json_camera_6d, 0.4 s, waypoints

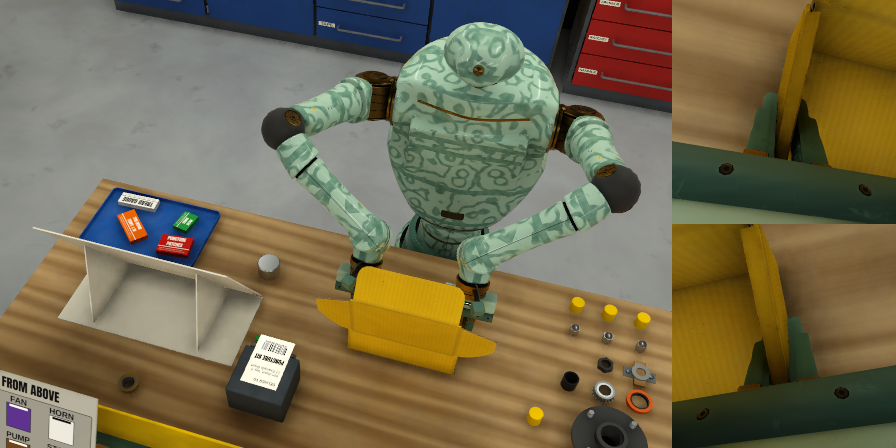R 46 210 1602, -14 90 42, -96 -22 16, 9. L 265 250 1551, -12 90 42, -96 -21 18, 13. Base. Camera 1359, 1 -67 -75
{"right": {"position": [0.046, 0.210, 1.602], "rotation": [-0.231, 0.385, -0.893, -0.963, -0.218, 0.155], "gripper": 0.009}, "left": {"position": [0.265, 0.250, 1.551], "rotation": [-0.254, 0.384, -0.888, -0.960, -0.212, 0.183], "gripper": 0.013}, "base": [0.000, 0.000, 0.000]}

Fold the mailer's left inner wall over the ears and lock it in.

{"right": {"position": [0.044, 0.217, 1.609], "rotation": [-0.220, 0.386, -0.896, -0.965, -0.220, 0.143], "gripper": 0.008}, "left": {"position": [0.272, 0.259, 1.557], "rotation": [-0.271, 0.384, -0.883, -0.962, -0.124, 0.242], "gripper": 0.019}, "base": [0.000, 0.000, 0.000]}
